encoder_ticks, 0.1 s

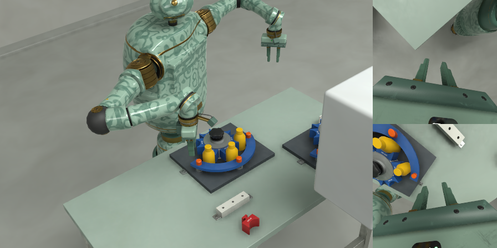R joints 107 86 -93 131 134 -116 58, 334 -371 189, 0 1 -100, 42 -91 0, 35. L joints 119 91 -113 127 124 -108 -6, 336 404 150, 0 -1 -100, -97 -24 0, 30. Torso joints 350. Base. Camera 1029 -1441 1244, -44 67 -59, 86 50 -8
3260,3032,987,3533,3568,729,2706,35,3396,3080,760,3492,3461,822,1985,30,350,0,0,2048

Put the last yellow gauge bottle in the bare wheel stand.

3244,3092,1001,3445,3561,704,2571,35,3397,3079,760,3492,3461,822,1986,30,350,0,0,2048
